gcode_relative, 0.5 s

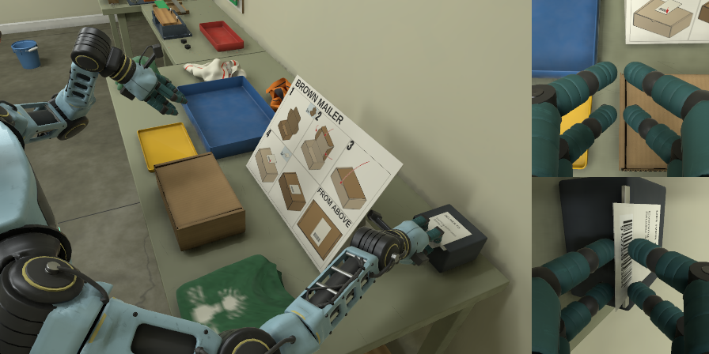R 765 -361 930, 89 1 -46, 46 -10 88, 7, tips 18 -10 131, 19 13 131, -19 13 131, -19 -13 131. L 466 198 1092, 69 -14 -71, -21 -98 0, 4, tips 19 10 131, 19 -10 131, -19 -10 131, -19 10 131. Base. Camera 133 -615 1579, 46 61 -64, 81 -59 2

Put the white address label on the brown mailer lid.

T1 G91 G1 X-1.4 Y-12.6 Z10.3 A0.0 B0.0 C0.0 S0.3
T1 M100 (thumb) 0.0 4.2 -1.0
T1 M100 (index) 0.0 -6.4 -0.9
T1 M100 (middle) 0.0 -3.8 -1.1
T1 M100 (ring) 0.0 6.3 -1.0
T2 G91 G1 X0.0 Y0.0 Z0.0 A0.0 B0.0 C0.0 S4.2
